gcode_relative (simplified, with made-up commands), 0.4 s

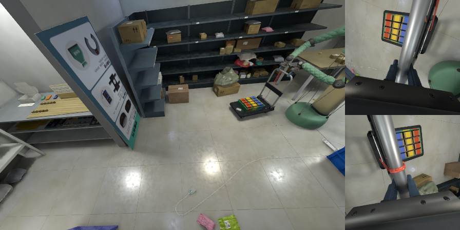R 598 -398 787, 39 11 -91, 88 23 41, 25. L 545 -205 788, 40 11 -91, -88 -24 -41, 25. Base. Camera 2155 1703 1937, 12 -68 -72, -99 -7 -9

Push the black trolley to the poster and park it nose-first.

T1 G91 G1 X0.3 Y0.1 Z-0.2 A0.0 B0.0 C0.0 S0.1
T2 G91 G1 X0.3 Y0.1 Z-0.2 A0.0 B0.0 C0.0 S0.0
M100 (base) 68.8 20.5 -0.1
